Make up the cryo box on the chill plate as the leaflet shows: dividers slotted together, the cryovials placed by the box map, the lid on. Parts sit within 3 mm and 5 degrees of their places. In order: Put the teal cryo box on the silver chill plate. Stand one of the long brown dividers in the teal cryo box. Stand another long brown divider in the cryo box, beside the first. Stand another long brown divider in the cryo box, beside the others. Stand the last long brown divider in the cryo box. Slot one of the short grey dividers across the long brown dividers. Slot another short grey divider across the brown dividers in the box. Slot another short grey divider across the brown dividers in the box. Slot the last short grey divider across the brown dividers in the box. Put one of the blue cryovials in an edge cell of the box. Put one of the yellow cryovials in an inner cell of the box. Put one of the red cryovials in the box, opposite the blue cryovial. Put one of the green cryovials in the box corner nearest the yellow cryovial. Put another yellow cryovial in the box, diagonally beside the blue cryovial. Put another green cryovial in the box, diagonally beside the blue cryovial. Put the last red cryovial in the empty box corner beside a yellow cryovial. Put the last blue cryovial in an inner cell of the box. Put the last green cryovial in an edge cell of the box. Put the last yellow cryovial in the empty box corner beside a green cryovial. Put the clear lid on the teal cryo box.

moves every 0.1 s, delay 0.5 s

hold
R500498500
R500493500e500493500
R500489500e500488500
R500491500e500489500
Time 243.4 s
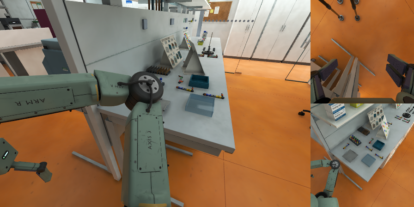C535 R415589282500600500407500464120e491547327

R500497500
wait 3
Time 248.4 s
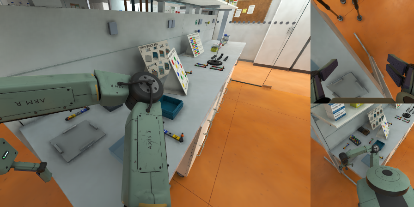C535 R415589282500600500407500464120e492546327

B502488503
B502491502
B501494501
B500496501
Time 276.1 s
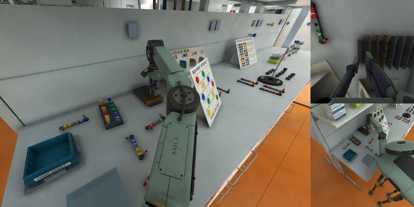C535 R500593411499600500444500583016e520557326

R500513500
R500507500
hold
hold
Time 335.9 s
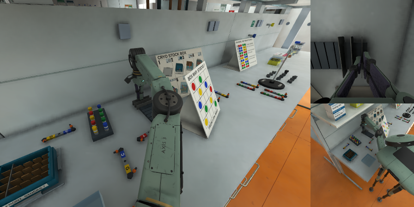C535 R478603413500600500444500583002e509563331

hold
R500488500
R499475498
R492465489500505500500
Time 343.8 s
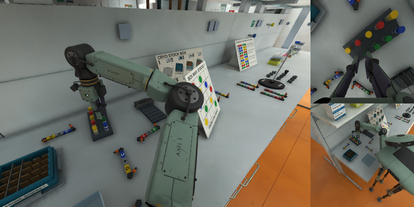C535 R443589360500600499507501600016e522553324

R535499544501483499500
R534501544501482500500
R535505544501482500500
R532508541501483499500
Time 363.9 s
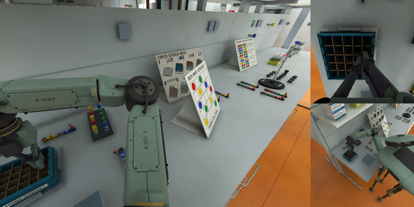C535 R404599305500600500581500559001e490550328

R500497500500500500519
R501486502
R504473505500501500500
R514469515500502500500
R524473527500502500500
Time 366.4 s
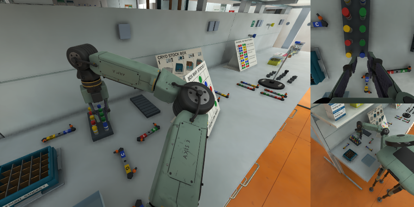C535 R444589350500600500587501550028e526552322

R500510500
hold
hold
R500500500500501500483
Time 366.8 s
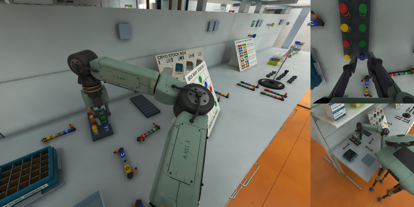C535 R444596350501600500587499550028e527555323

hold
hold
hold
hold
hold
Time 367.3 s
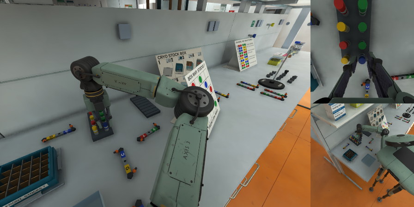C535 R444598350500600500587499550028e528556323

hold
hold
R500488500
R500475499
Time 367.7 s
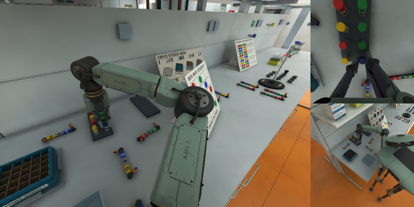C535 R444598350500600500587499549017e528556323

R496464496
R491459492500499500500
R481465481
R471477471499498500500
R464489465
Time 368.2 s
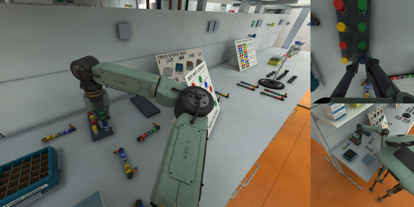C535 R444595350500600500587500549016e527554323

R463496464500498500500
R463499463500498501500
R464500463500498501500
R463500463500498500500
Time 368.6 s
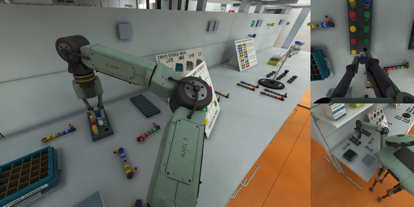C535 R438580344500600500587500550016e519545322

R462500462499498500500e463497503
R464500464499498501500e460509507
R464500464500498501500e459508504
R463501463500498500500
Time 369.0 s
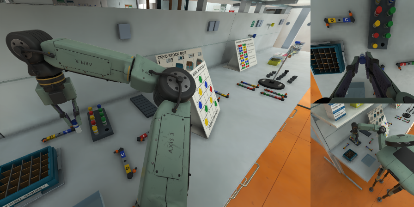C535 R422578329500600500585500553016e507541323

R463501463500498500500
R463504463500498501500e460498492
R466507466e459512497
R477515478500499501500e471518502
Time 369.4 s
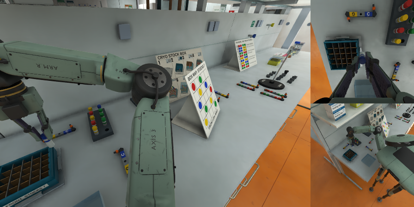C535 R406578313500600500583500555016e490542324

R489521490
R497516497
R500508499
hold
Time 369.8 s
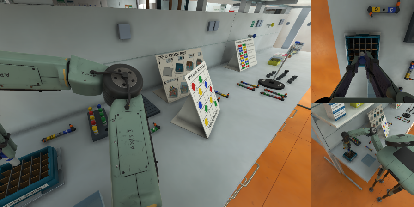C535 R390579297501600500582499558016e472542321

hold
hold
R501505500
R501510499
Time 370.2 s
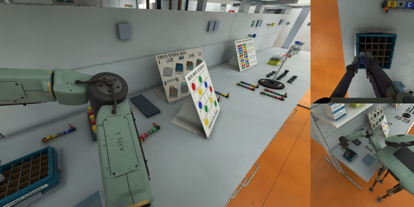C535 R386586293500600500581500558016e468546322

R501517499
R500520500
R500518500
R500512501
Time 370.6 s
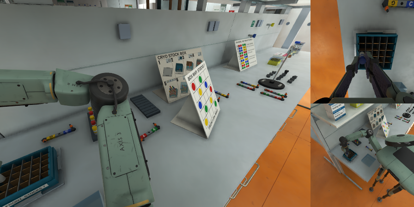C535 R386587293500600500581500558016e469546322

R500506500
R500503500500500500510
R500501500500500500508
hold
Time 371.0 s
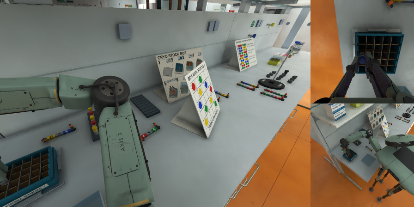C535 R386594292500600500581500558016e469549324

R500500500
hold
hold
R503488506499500500503
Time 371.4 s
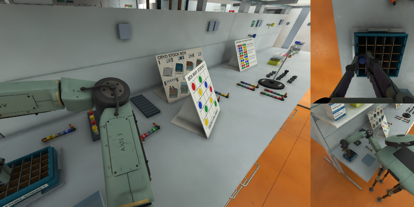C535 R386596292500600500581500558024e469550324

R508478514
R515480527500501500500
R522488541500502499500
R525495547500502500500
R527499549500502500500
R526500548500502500500
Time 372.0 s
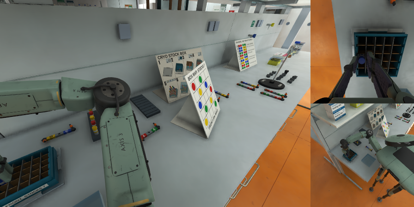C535 R387593294500600499581500558027e471549324

R526500548501502499500e526508505
R527500548501502499500e524508504
R526500548500502500500
R526500548500503500500
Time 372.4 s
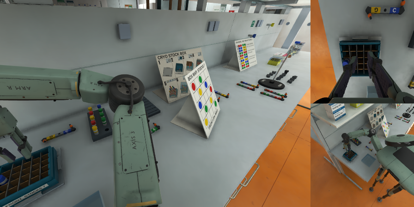C535 R396588311500600499583501556028e485550327

R525501547
R525502548501502500500
R525503547501502500500
R520506536
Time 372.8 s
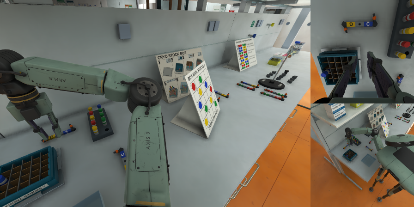C535 R408588332500600499584500554028e496553329

R515508526501501499500
R507508513
R502506505
hold
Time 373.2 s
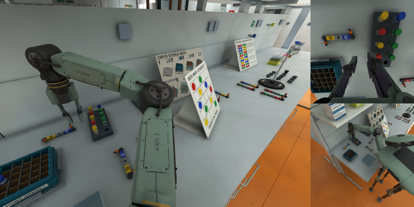C535 R419589353500600499586501551028e502555329

hold
hold
R500506499e503498499
R500513499500501501500e506496498
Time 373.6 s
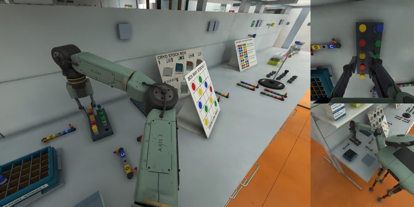C535 R424592362500600499587500550028e504557330

R500515500e505498499
R500512500500500500500
hold
R500502500
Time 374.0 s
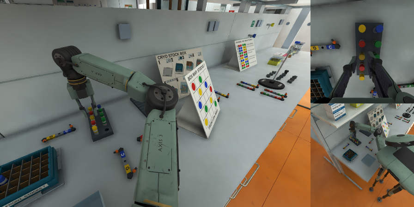C535 R424593362501600500587500550028e505557330

hold
R500500500500500500484
hold
hold
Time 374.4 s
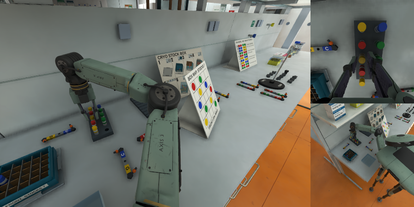C535 R424598362500600500587500549028e506557329

hold
hold
hold
R500500499500500500494
hold
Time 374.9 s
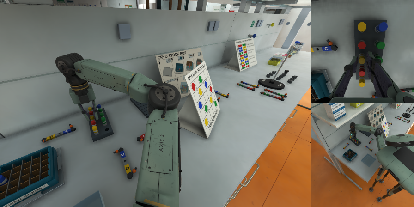C535 R424598362500600500587500549017e506557329

R500500500
hold
hold
hold
hold
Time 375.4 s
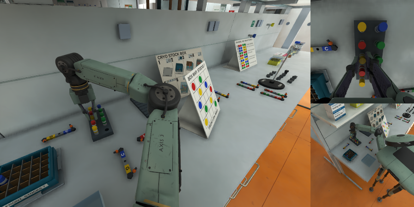C535 R424598362500600500587500549016e506557329

R500487500
R499473499
R497461492
R495457483500499500500
R491467468500498500500
R486479455500498500500
R484492448500498500500
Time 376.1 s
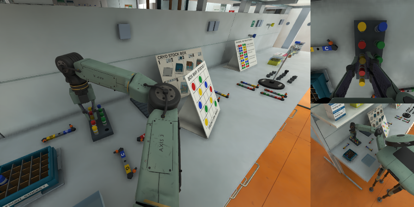C535 R424595362500600500587500549016e505554329

R484498447499497500500
R484500446499497500500
R483500444499497500500
R483501445499497500500
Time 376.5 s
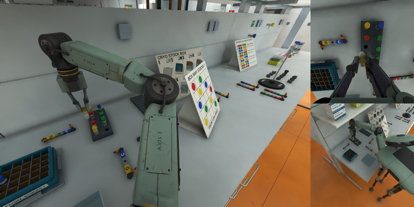C535 R421579352500600500586500551016e503546326

R483502445
R483504445499498500500e479497499
R485507448499497500500e473510505
R489515464e479516508
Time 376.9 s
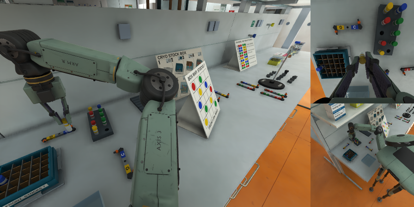C535 R414578329500600501584500554016e500542324

R494521482
R498518493
R500509498
R500503500
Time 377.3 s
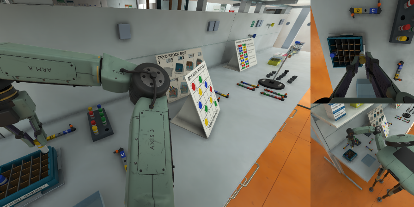C535 R407579306500600501582500557016e491541324

hold
hold
hold
R501504501
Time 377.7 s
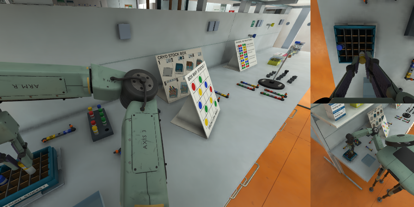C535 R405586298500600500581500558016e488545326

R501509501
R500516501
R500520500
R500518500
R500512500
